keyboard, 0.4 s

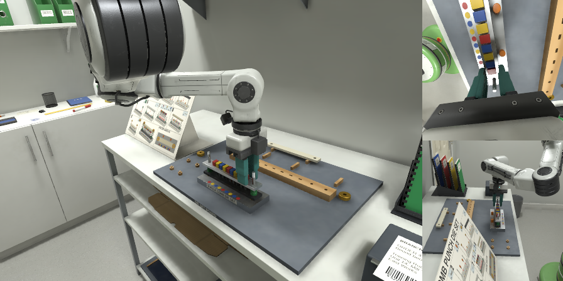R 67 354 573, 0 100 0, 76 0 65, 26. Base. Camera 443, -3 40 92, 100 7 0

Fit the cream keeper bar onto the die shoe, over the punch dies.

> r35 w1 z18
